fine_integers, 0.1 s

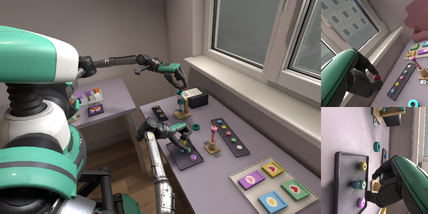R 521 -5 42, 46 -45 -77, 70 72 0, 17, tips 15 24 124, 15 69 125, 7 43 74, -10 40 66, -21 39 60. L 587 153 231, 37 -42 -83, -55 62 -56, 5, tips 16 -33 124, 16 -60 126, 7 -45 63, -10 -43 56, -22 -42 51. Base. Camera 289 -452 603, 24 78 -57, 93 -36 -11
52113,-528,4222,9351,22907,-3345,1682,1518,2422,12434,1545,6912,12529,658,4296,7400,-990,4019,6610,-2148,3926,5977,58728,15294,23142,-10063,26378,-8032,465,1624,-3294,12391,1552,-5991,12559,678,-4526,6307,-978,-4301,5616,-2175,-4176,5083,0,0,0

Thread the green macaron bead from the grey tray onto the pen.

52086,-515,4270,9346,22907,-3351,1686,1530,2403,12436,1540,6884,12528,643,4317,7468,-995,4030,6664,-2157,3902,5998,58729,15306,23131,-10065,26379,-8034,0,1810,-4729,11912,1767,-4617,12117,674,-4533,6307,-994,-4284,5605,-2140,-4178,5073,-11,-12,2
